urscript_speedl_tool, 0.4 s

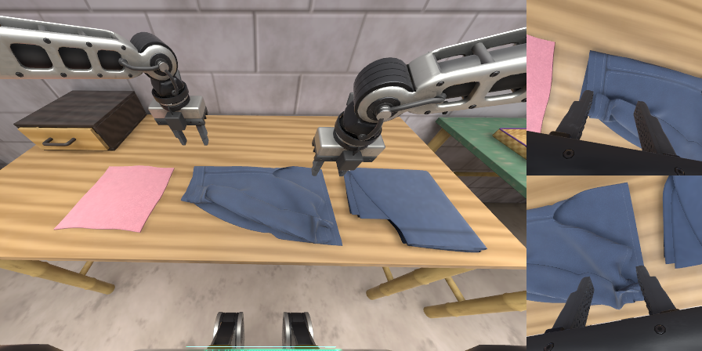R 155 301 286, 0 97 24, 100 0 -2, 53. L -192 297 400, 1 98 17, 100 0 -2, 52. Base. Head 0 48. Camera 1278, 0 74 67, 100 0 0

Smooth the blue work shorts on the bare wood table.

speedl(in_tool([-0.012, 0.020, 0.059, 0.00, -0.49, -0.01]), a=5) # right
rq_move(138) # right
speedl(in_tool([0.001, -0.007, 0.061, 0.00, -0.43, 0.00]), a=5) # left
rq_move(135) # left
set_base([0.000, 0.000, 0.000])
set_head([0.00, 0.00])
